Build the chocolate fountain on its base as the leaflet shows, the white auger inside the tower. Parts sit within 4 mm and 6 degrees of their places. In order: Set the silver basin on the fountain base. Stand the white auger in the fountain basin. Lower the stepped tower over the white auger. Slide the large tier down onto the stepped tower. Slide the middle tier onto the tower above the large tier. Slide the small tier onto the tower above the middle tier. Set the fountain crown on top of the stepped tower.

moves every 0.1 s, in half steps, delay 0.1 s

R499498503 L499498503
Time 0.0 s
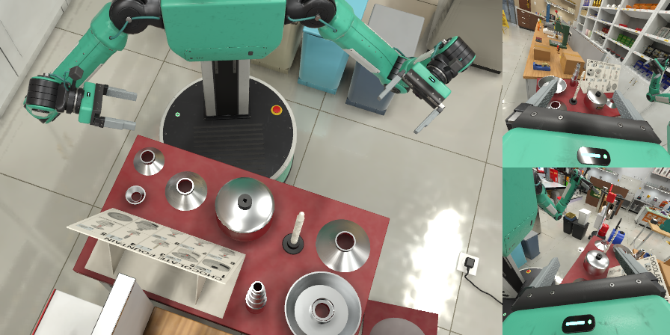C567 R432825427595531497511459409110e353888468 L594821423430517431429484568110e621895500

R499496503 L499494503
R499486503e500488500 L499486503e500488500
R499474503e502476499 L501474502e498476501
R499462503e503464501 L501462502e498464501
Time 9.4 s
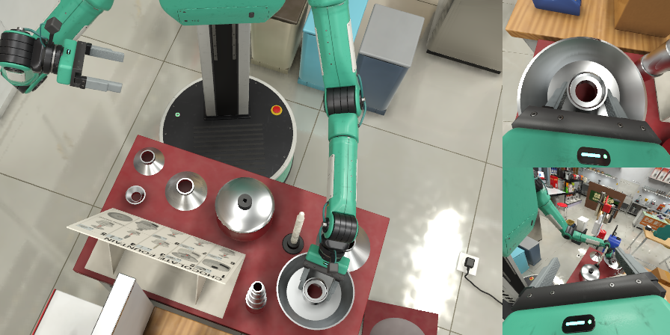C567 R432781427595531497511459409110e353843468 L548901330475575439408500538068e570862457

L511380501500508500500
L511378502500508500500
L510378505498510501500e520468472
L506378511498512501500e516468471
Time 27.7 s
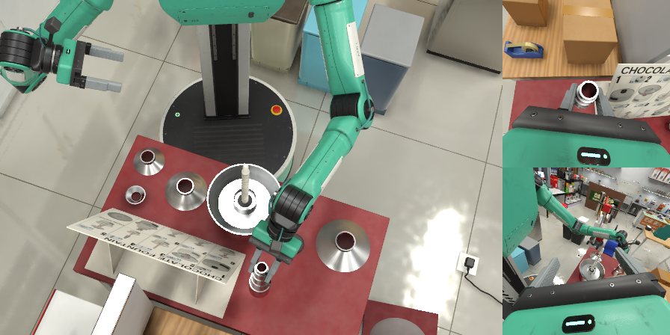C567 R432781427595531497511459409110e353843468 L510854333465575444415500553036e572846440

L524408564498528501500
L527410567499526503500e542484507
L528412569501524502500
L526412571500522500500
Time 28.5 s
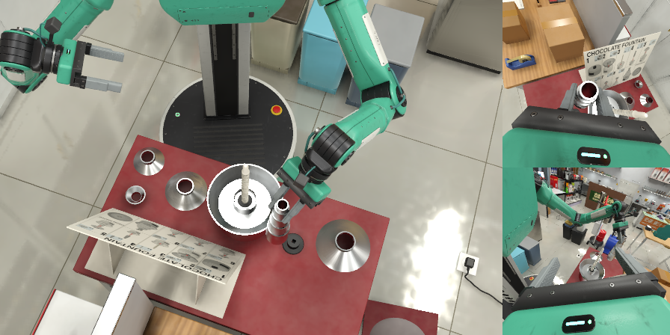C567 R432781427595531497511459409110e353843468 L520819360450575457435500576036e591837442

L522412571501512502500
L519412569499510503500
L519412569498508501500e536452494
L518410570500508500500e559428499
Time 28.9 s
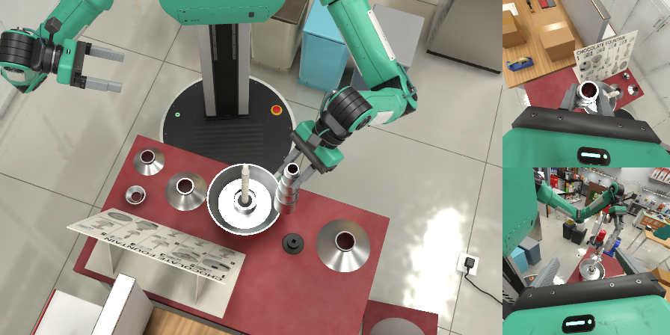C567 R432781427595531497511459409110e353843468 L524801375446575461440500580036e596831441

L515410569500508500500e559416499
L511416564498506501500e544426500
L505428553498504501500e536434500
L500444536e523450499
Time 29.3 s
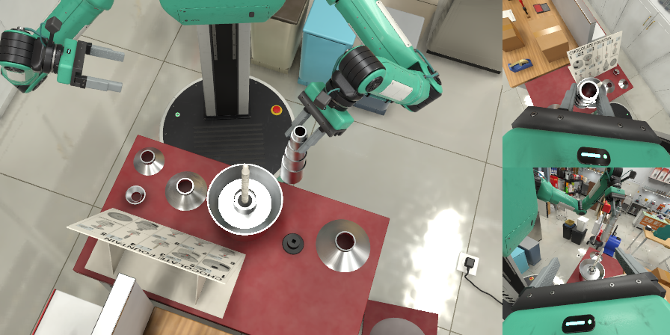C567 R432781427595531497511459409110e353843468 L526785388445575463444500583036e607816441

L497458522
L496474512
L498488507
L499494504
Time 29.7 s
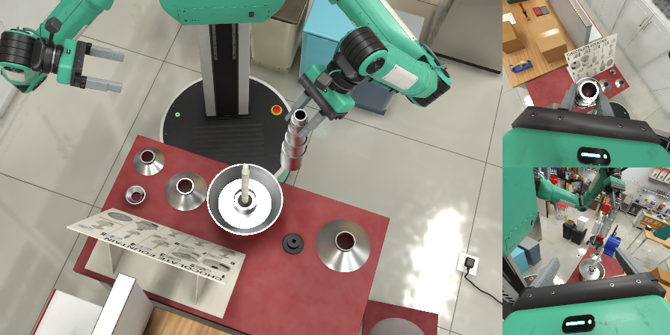C567 R432781427595531497511459409110e353843468 L526778392445575463445500583036e609808440

hold
hold
hold
L475494502
L449494500
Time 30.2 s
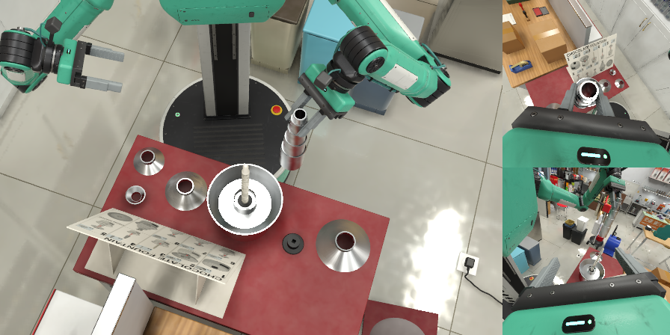C567 R432781427595531497511459409110e353843468 L526777392445575463445500583036e609808440

L425492498
L413492498
L409494499
L416500501
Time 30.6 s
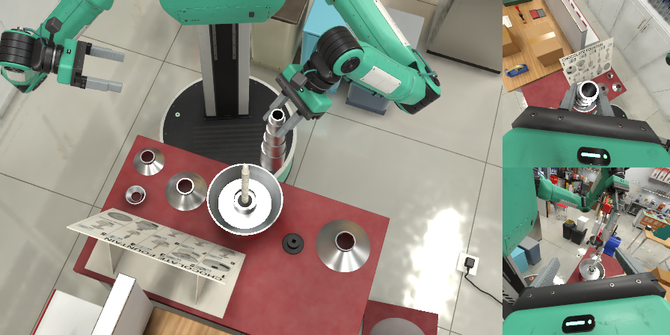C567 R432781427595531497511459409110e353843468 L512777391445575463445500583036e600805433

L444518502
L473538503
L495554504
L503562503e508550518
